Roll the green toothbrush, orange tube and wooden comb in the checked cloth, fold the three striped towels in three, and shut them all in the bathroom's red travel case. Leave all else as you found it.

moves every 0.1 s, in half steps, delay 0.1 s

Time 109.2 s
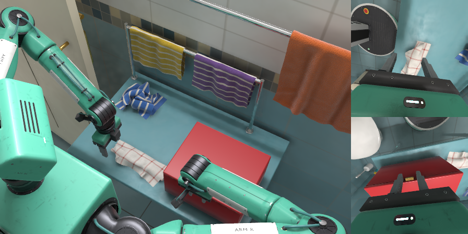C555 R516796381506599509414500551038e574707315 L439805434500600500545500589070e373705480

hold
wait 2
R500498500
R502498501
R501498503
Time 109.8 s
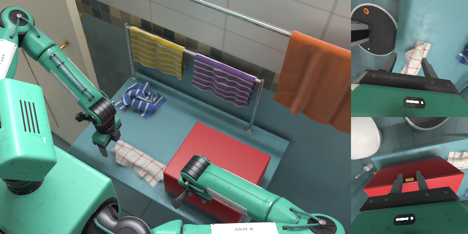C555 R516797381506599509414500551038e574707315 L439805434500600500545500589070e373705480

R501498503
R501498503
R498498499
hold
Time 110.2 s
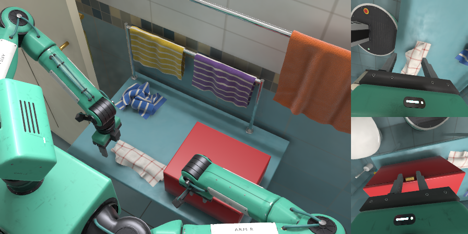C555 R517797381505599509414500551038e574707315 L439805434500600500545500589070e373705480

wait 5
R496498498
hold
hold
hold
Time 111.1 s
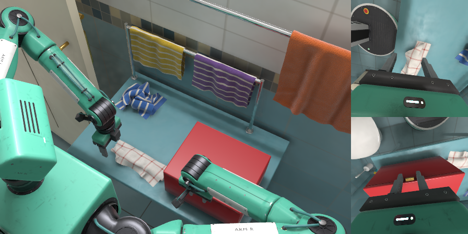C555 R517796381506599509414500551038e574707315 L439805434500600500545500589070e373705480

R498498499500500500493
hold
R498498499500500500493
hold
R498500499500500500493
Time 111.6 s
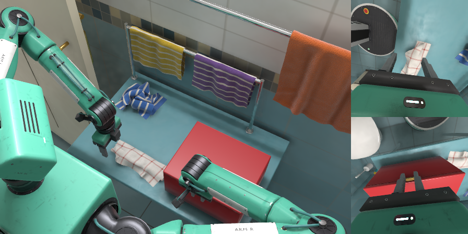C555 R517796381505599509414500551024e574707315 L439805434500600500545500589070e373705480

hold
R498498499500500500493
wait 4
R498492499
R498488499
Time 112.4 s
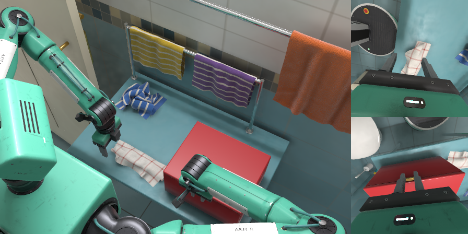C555 R517796381505599509414500551024e574707315 L439805434500600500545500589070e373705480

R498488499500498500500
R498486499
R496486498500500500500
R496486498
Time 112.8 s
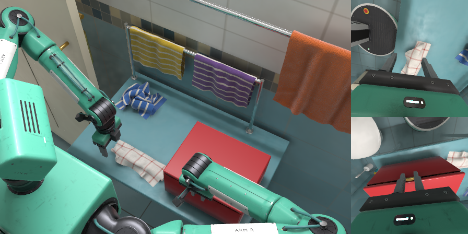C555 R517795381505600508414500550024e574706314 L439805434499600500545500589070e373705480

R498488499499500502500
R498490499
R498492499500500500500
hold
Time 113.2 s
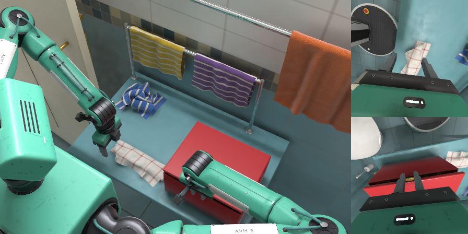C555 R517793381504600507414500551024e574705314 L439805434500600500545500589070e373705480

hold
hold
R497486501500500500500
R497474501497500501500
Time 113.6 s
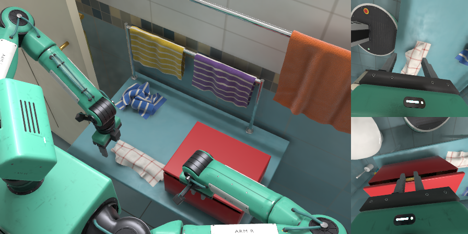C555 R517792381504600507414500551024e574705314 L439805434499600500545500589070e373705480

R498462504497500501500
R501454507497500503500
R502450510495500502500
R504450511495500502500
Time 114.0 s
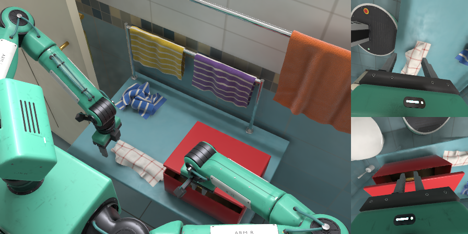C555 R517784382502600503414500551024e574702313 L439805434499600500545500589070e373705480

R506452511497500503500e494472504
R505452513497500503500e496472505
R507452514495500502500
R508452517495500502500
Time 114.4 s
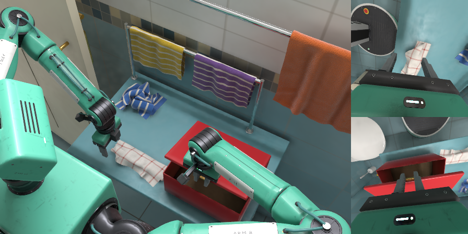C555 R519774385499600499414500551024e573697313 L439805434500600500545500589070e373705480

R510454518495500502500
R509456519497500503500
R510458522497500503500
R512458523497500501500
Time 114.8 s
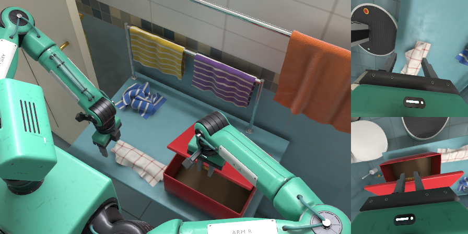C555 R521765389496600494414500551024e573693315 L439805434499600500545500589070e373705480

R512462523497498501500
R509466519497498501500
R507476514e496486514
R504482511500500500500e496484509
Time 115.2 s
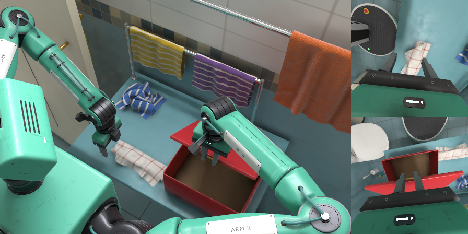C555 R524757393494599490414500550024e572690318 L439805434499600500545500589070e373705480

Re498492505
hold
R498496499
hold
R497494501
R501488507500500500500
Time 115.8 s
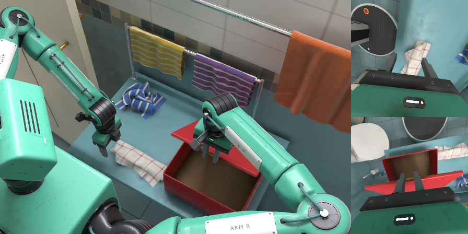C555 R524756394494599490414500550024e572688319 L439805434500600500545500589070e373705480

R507478514497500501500
R513470524497500501500
R517464530497500501500
R519464535497502503500
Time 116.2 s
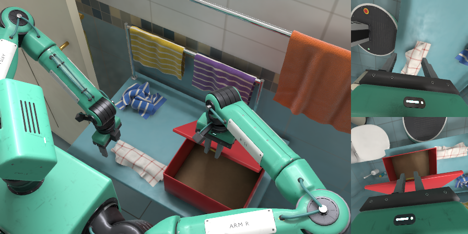C555 R526752397493599487414500550024e571687321 L439805434500600500545500589070e373705480

R520464538495502502500
R520468538495500502500
R520470538497500503500
R521472540497500503500e490484537
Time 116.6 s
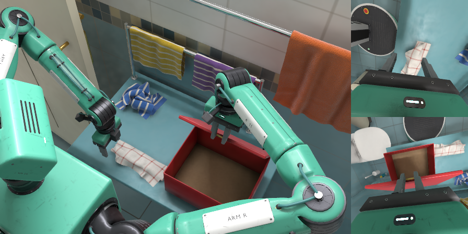C555 R531745405490598482414500551024e570685328 L439805434499600500545500589070e373705480

R523472541497500503500
R523476541495500502500
R523478541495500502500
R522482543497500503500
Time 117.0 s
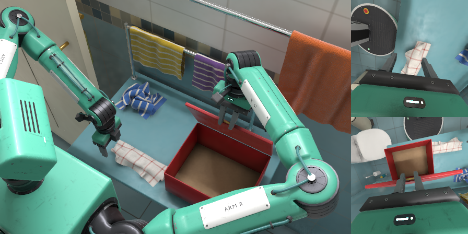C555 R536740414487597478414500551024e568682336 L439805434500600500545500589070e373705480

R524484544497500503500
R524488544497500503500
R524490544497500503500e481498551
R521494540497500503500
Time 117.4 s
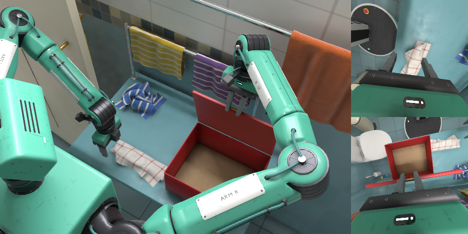C555 R542736424484595473414500551024e565682346 L439805434500600500545500589070e373705480

R519496535497500503500
R514498526
R510500518500500500500
R503502508500500500500
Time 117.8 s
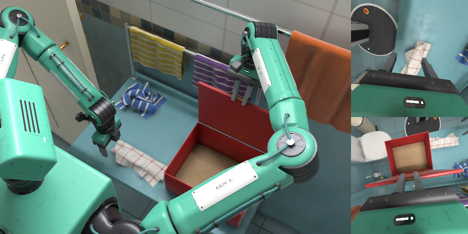C555 R546735432482594470414500551024e561682354 L439805434500600500545500589070e373705480

hold
R498502499
hold
R498502499
R501502503503498497500
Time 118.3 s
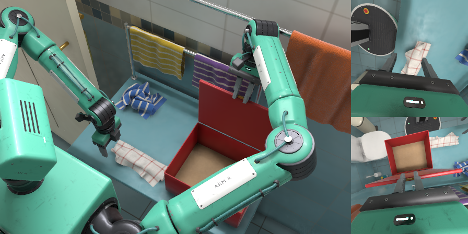C555 R547735433482593469414500551024e561682356 L439805434500600500545500589070e373705480

R503504508506498496500
R503504508508500497500
R503506508508500497500
R505506509508500497500
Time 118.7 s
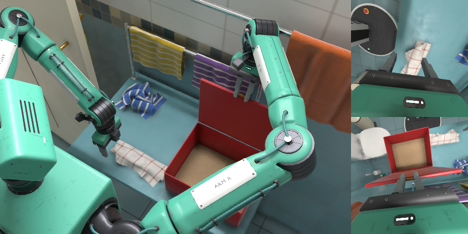C555 R548735435484595472414500551024e561682356 L438805434500600500545500589070e373705480

R504506511508498497500
R504508511508498497500
R503508508508500497500
R496498494497500501500
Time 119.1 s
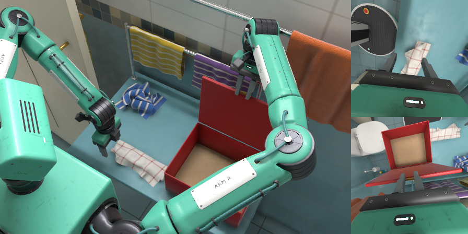C555 R550735437487596477414500550024e561682356 L439805434500600500545500589070e373705480

hold
hold
hold
hold
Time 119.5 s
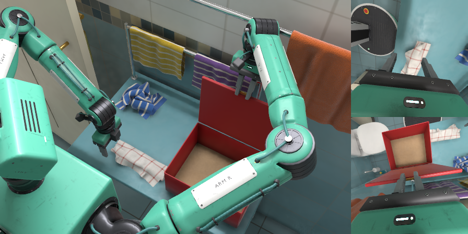C555 R549735437486596475414500550024e561682356 L439805434500600500545500589070e373705480

hold
R500500500500500500508
R503500503503500497500
R505502509506500496500
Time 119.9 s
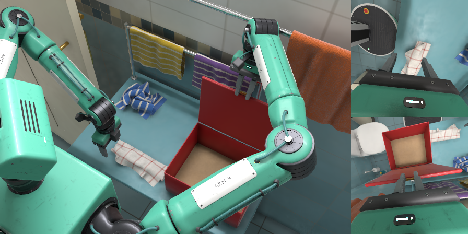C555 R549735437486596476414500550024e561682356 L438805434500600500545500589070e373705480

R505502509508502497500
R505502509508502497500
R505504509508500497500
R507504510506500496500
